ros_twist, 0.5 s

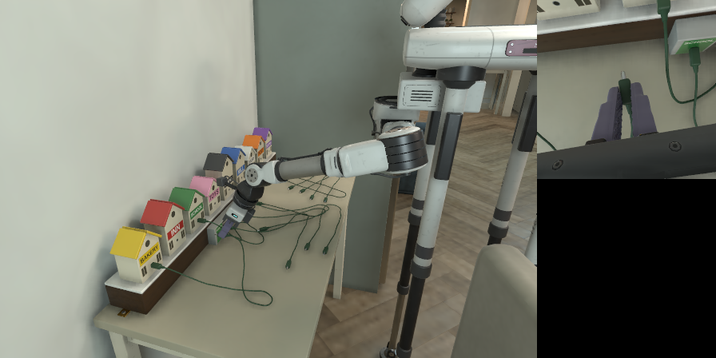R 681 333 106, 52 8 -85, 14 -99 -1, 12. Base. Camera 257 1086 642, 32 -86 -40, -94 -34 -3

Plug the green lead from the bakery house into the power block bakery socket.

twist: {linear: {x: -0.003, y: -0.268, z: -0.018}, angular: {x: -0.01, y: -0.01, z: -0.18}}
gripper: {position: 0.000}
cmd_vel: {linear: {x: 0.000, y: 0.000}, angular: {z: 0.000}}
